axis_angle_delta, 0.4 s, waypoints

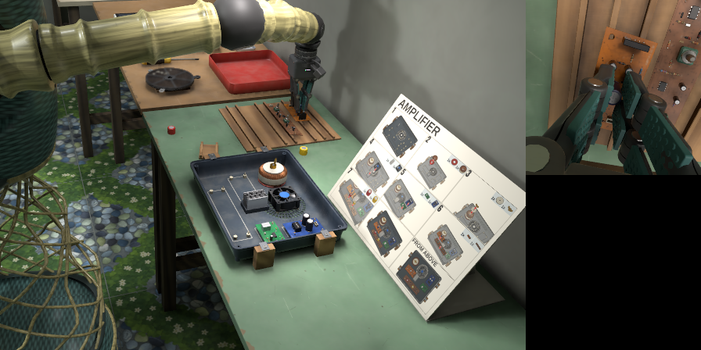R 857 204 47, 0 0 -100, -99 -10 0, 11. Base. Camera 365 -1292 822, 22 80 -55, 98 -21 8

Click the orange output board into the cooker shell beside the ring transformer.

position: -1.7 -2.6 5.3; gripper: 0.8
base: 0.0 0.0 0.0
